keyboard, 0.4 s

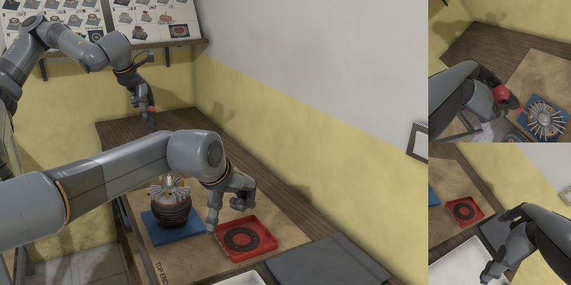R 27 454 600, 0 100 0, 68 0 73, 71, tips 17 -13 122, 29 105 124, 6 43 74, -13 40 66. L -206 375 993, 17 95 -25, -7 -25 -97, 20, tips 16 -28 123, 25 -68 125, 6 -60 123, -14 -43 57. Base. Camera 738, -1 43 90, 100 2 0

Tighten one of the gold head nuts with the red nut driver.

L> d16 r3 s40 i12 q2 j5 x15
